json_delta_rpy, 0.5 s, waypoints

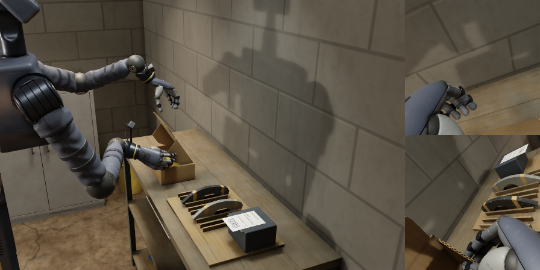R 563 -18 125, 94 17 -30, 15 -98 -9, 0, tips 15 40 124, 21 54 125, 4 54 125, -13 51 121, -27 51 109. L 610 104 285, 2 -25 -97, -100 -5 -1, 55, tips 15 -12 125, 21 -82 126, 4 -82 125, -13 -82 121, -28 -84 109. Base. Camera -76 -1377 809, 46 81 -37, 87 -50 0

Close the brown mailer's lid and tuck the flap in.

{"right": {"position": {"x": 1.0, "y": 0.5, "z": -1.2}, "rotation": {"roll": 0.6, "pitch": 0.4, "yaw": 0.2}, "thumb": {"thumb_x": 0.5, "thumb_y": 17.6, "thumb_z": -6.9}, "index": {"index_x": -0.8, "index_y": -8.0, "index_z": -3.3}, "middle": {"middle_x": -0.1, "middle_y": -4.6, "middle_z": -2.5}, "ring": {"ring_x": 1.1, "ring_y": -5.2, "ring_z": -2.5}, "little": {"little_x": -0.1, "little_y": -0.1, "little_z": 0.0}}, "left": {"position": {"x": 0.3, "y": -72.4, "z": -14.2}, "rotation": {"roll": 8.2, "pitch": 4.6, "yaw": -10.8}, "grip": 0.58, "thumb": {"thumb_x": 0.1, "thumb_y": 0.2, "thumb_z": 0.0}, "index": {"index_x": 0.0, "index_y": -0.2, "index_z": 0.0}, "middle": {"middle_x": 0.0, "middle_y": -0.3, "middle_z": 0.0}, "ring": {"ring_x": 0.0, "ring_y": -0.2, "ring_z": 0.0}, "little": {"little_x": 0.1, "little_y": -0.3, "little_z": 0.1}}}
